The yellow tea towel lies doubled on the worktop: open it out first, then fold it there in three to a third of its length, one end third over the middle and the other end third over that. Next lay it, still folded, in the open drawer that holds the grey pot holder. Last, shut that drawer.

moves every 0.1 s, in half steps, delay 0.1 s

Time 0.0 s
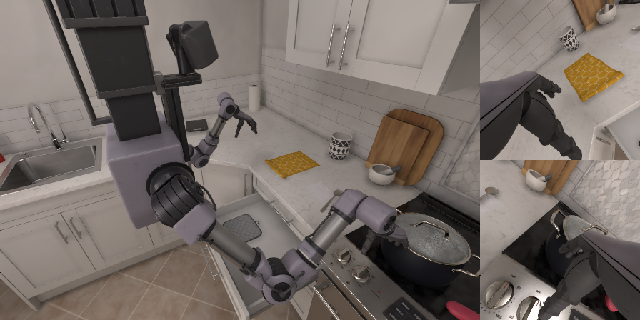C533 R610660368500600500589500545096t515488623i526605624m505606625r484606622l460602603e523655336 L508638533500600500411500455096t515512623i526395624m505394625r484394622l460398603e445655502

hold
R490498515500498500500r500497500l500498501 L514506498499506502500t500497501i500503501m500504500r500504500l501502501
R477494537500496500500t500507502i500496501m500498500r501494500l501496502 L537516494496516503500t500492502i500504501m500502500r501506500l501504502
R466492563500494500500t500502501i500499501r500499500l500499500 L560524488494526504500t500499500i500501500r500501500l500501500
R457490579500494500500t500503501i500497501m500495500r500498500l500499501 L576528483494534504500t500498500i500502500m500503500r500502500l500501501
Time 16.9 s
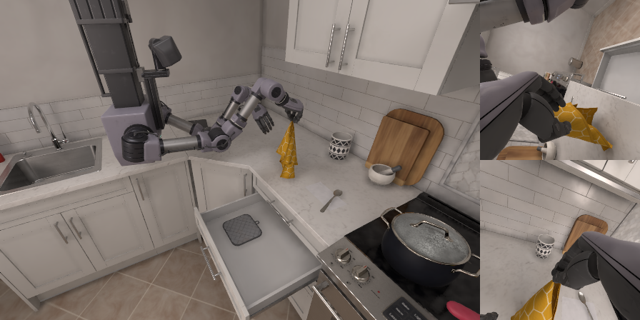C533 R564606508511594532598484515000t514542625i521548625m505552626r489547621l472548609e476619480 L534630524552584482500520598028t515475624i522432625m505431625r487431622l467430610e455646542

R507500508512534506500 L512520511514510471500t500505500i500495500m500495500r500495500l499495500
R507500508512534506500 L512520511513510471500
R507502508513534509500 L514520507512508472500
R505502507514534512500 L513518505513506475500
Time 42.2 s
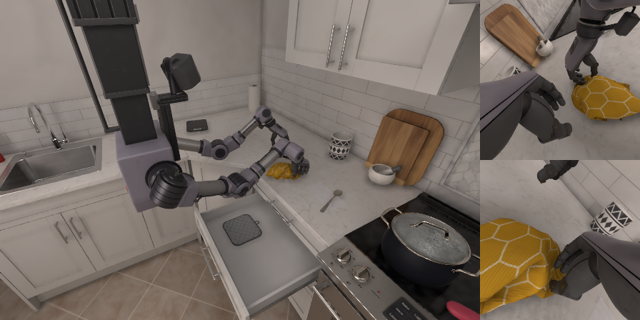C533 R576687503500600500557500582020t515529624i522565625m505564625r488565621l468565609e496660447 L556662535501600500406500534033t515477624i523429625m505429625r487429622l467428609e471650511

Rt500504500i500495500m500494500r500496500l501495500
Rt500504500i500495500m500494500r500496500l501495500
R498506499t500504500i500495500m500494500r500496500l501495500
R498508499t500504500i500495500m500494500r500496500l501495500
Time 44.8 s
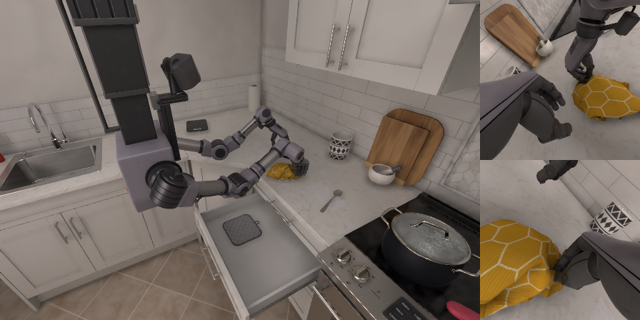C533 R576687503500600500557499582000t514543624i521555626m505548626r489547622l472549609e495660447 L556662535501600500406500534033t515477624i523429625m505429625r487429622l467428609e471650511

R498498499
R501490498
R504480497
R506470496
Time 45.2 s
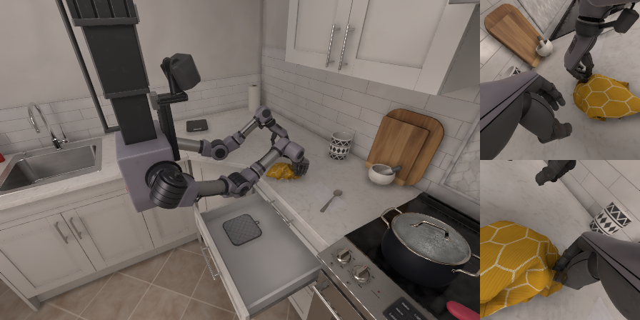C533 R576685503500600500557500582000t514543624i521554626m505548626r489547622l472549609e496659447 L556662534501600500406500534033t515477624i523429625m505429625r487429622l467428609e471650511

R508464493500496500500
R513464488499492502500
R518462487499488502500
R519464485499488502500
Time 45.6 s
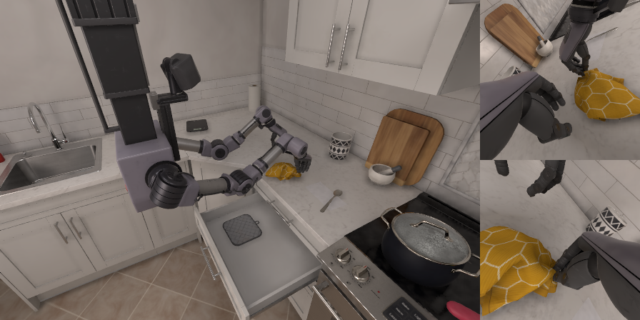C533 R579678501500600500554501584000t514543624i521554626m505548626r489547622l472549609e499656446 L556662534501600500406500534033t515477624i523429625m505429625r487429622l467428609e471650511

R515470488500490500500
R511480492500494500500
R505492496
R501496498500498500500
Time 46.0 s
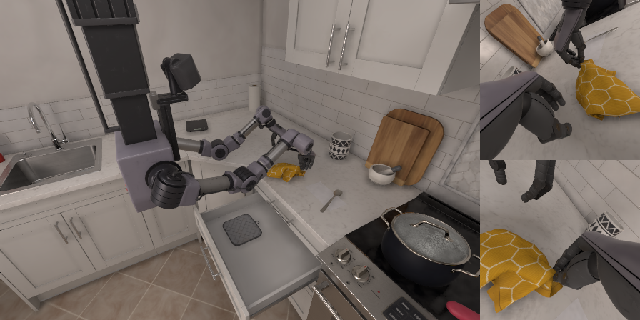C533 R581673499499600499549501587000t514543624i521554626m505548626r489547622l472549609e504650444 L556662534501600500406500534033t515477624i523429625m505429625r487429622l467428609e471650511

R500500500
hold
hold
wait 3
R499482497
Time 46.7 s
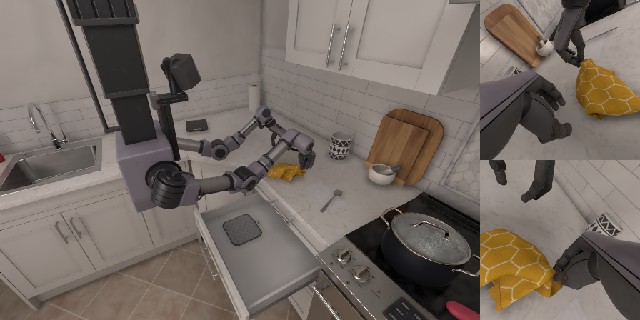C533 R582673499499600499548501588000t514543624i521554626m505548626r489547622l472549609e504650444 L556662534501600500406500534033t515477624i523429625m505429625r487429622l467428609e471650511

R498462495
R499442493500498500500
R499434493
R500430491500498500500
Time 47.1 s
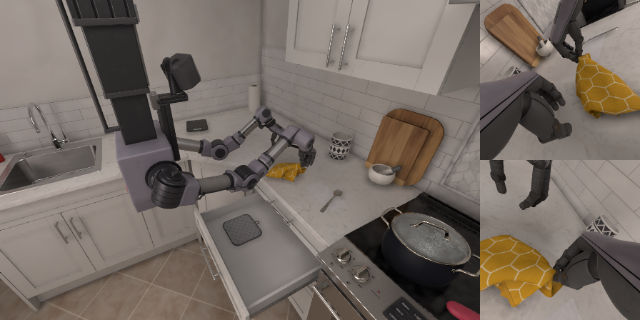C533 R581664498499600499547501588000t514543624i521554626m505548626r489547622l472549609e506645445 L556662534501600500406500534033t515477624i523429625m505429625r487429622l467428609e471650511

R498430490500498500500
R498430490500496500500
R500432491
R500430491502498501500
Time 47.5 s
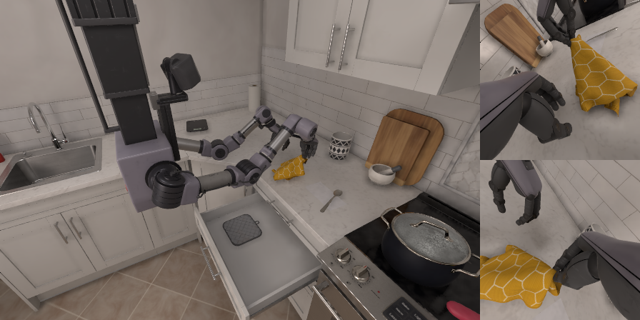C533 R581650496500600500545500589000t514543624i521554626m505548626r489547622l472549609e508638444 L556662534501600500406500534033t515477624i523429625m505429625r487429622l467428609e471650511

R498436490502498501500
R499446493
R500462496500498500500
R498480499
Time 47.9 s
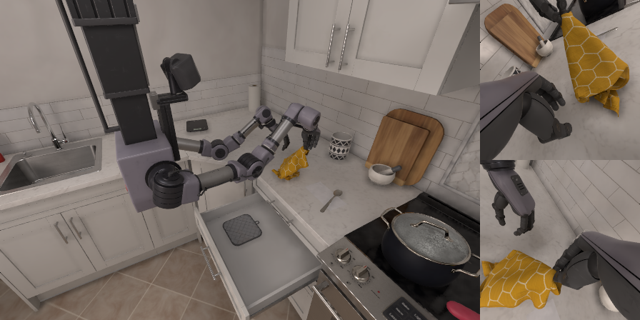C533 R581638494500600500545500589000t514543624i521554626m505548626r489547622l472549609e510632444 L556662534501600500406500534033t515477624i523429625m505429625r487429622l467428609e471650511

R498494499
hold
hold
hold
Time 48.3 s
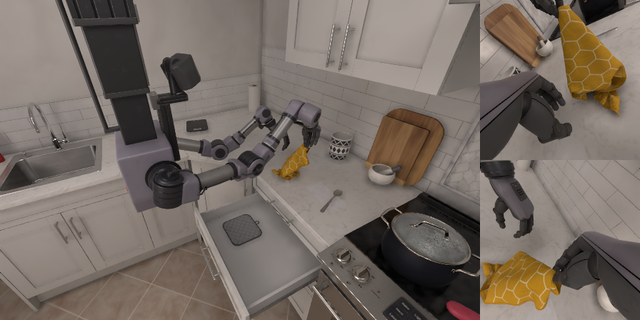C533 R581636494500600500544500590000t514543624i521554626m505548626r489547622l472549609e511630444 L556662534501600500406500534033t515477624i523429625m505429625r487429622l467428609e471650511

hold
hold
hold
hold
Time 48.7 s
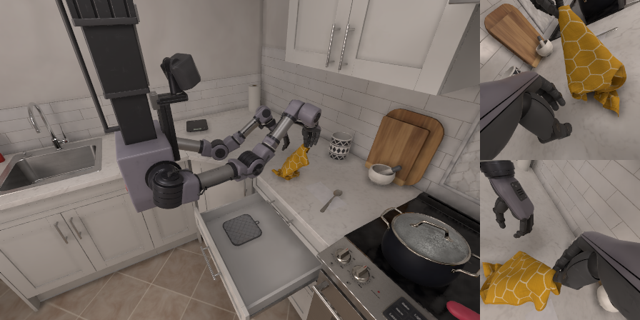C533 R581636494500600500544500590000t514543624i521554626m505548626r489547622l472549609e511630444 L556662534501600500406500534033t515477624i523429625m505429625r487429622l467428609e471650511

hold
hold
hold
hold
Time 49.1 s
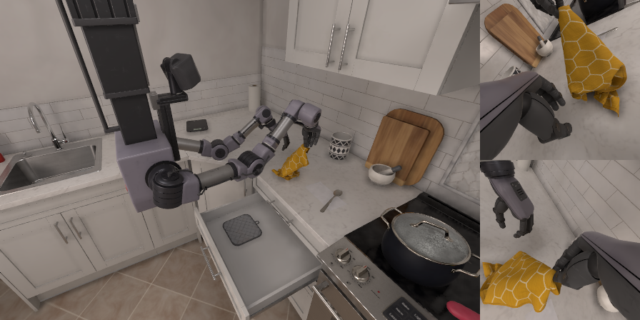C533 R581636494500600500544500590000t514543624i521554626m505548626r489547622l472549609e511630444 L556662534501600500406500534033t515477624i523429625m505429625r487429622l467428609e471650511

hold
R491492504 L486506511500502500500i500499500r500501500l500501500
R482482509500498500500 L470514523500504500500t500495499i500502500m500501500
R471474512498496499500 L455524535500506500500t500499500i500501500r500501500l500501500
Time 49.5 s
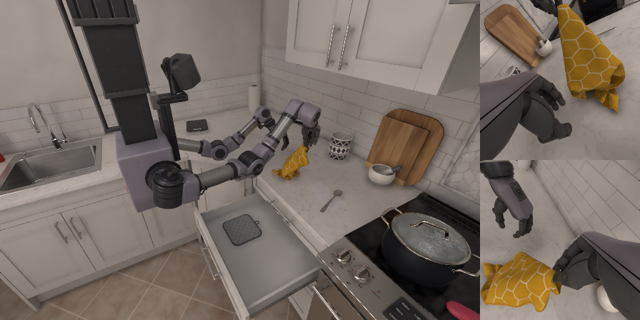C533 R579634495500600500544500590000t514543624i521554626m505548626r489547622l472549609e510630445 L553663536501600501406500535032t515476624i523429625m505429625r487430622l467429609e470652512

R469470513498494499500 L447528543499508502500t500498500r500501500l500502500
R467468512 L444528543499510502500t500493499i500503500m500502500r500501500
R467468512500496500500 L444526543499510502500t500501500i500499500m500499500r500501500
R474476511500496500500 L457520532t500497500i500502500m500501500
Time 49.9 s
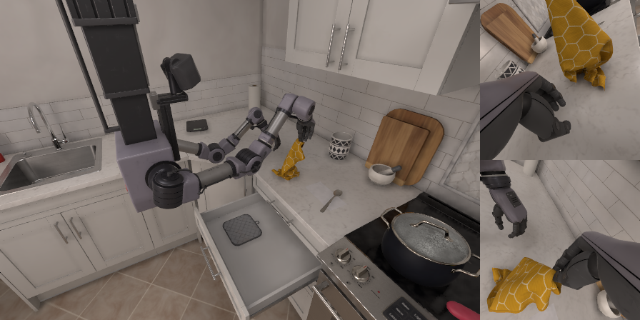C533 R573628497500600500541500591000t514543624i521554626m505548626r489547622l472549609e508629447 L543668544500600500408500540025t515471624i522431625m505431625r487431622l467431609e465659517

R485484508 L473514522500504500500t500503501i500501500
R494492504 L488506510i500501500
R497496501 L495502504
hold
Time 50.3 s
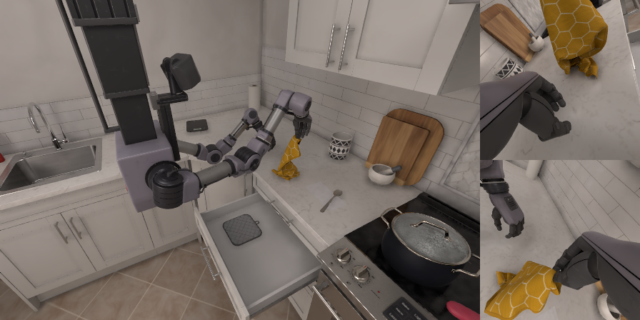C533 R570626499500600500540500592000t514543624i521554626m505548626r489547622l472549609e507628449 L538670548500600500409500543027t515474624i522432625m505431625r487431622l467431609e461663521

hold
hold
hold
hold
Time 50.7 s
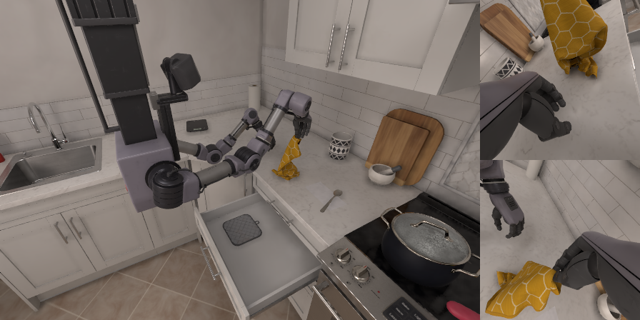C533 R570626499500600500540500592000t514543624i521554626m505548626r489547622l472549609e507628449 L538671548500600500409500542027t515474624i522432625m505431625r487431622l467431609e461663522

R500498500 L501496498
R500490500e500492500 L500490500e500490500
R500482500e500482500 L500482500e500480500
R500472500e500474500 L500474500e499472502
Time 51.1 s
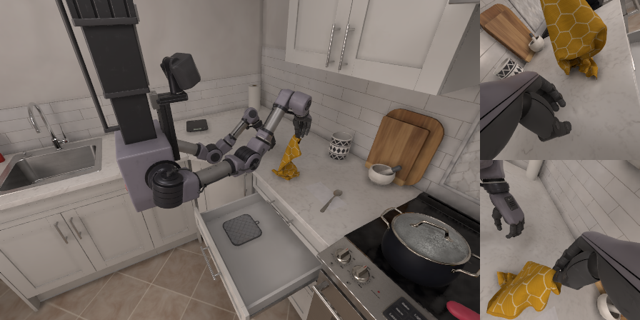C533 R570624499500600500540500592000t514543624i521554626m505548626r489547622l472549609e507627449 L538669548500600500409500542027t515474624i522432625m505431625r487431622l467431609e461662522

R500468500e500470500 L500468500e500466500
R500460500e500462500 L500460500e500460500
R502454501e500454500 L502454501e502454501
R502448501e503450499 L500448500e504452502
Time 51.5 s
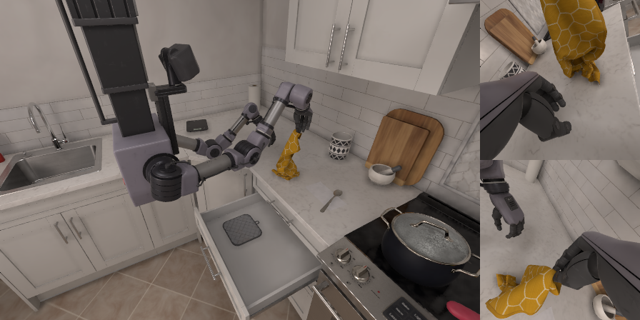C533 R570617499500600500540500592000t514543624i521554626m505548626r489547622l472549609e507620449 L538661548500600500409500542027t515474624i522432625m505431625r487431622l467431609e461655522

R500448500e501450498 L500448500e502452501
R500452500e500454500 L500452500e502454501
R500456500e500458500 L500458500e500456500
R500456500e500458500 L500458500e500456500
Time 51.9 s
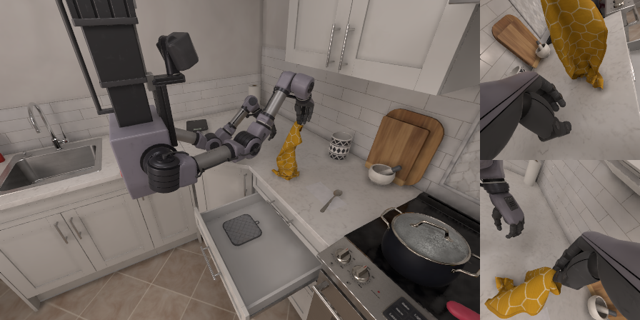C533 R570605499500600500540500592000t514543624i521554626m505548626r489547622l472549609e507607449 L538650548500600500409500542027t515474624i522432625m505431625r487431622l467431609e462643522

R500456500e500458500 L500456500e500456500
R500460500e500462500 L500458500e500458500
R500458500e500460500 L500458500e500458500
R500460500e500460500 L500460500e500458500
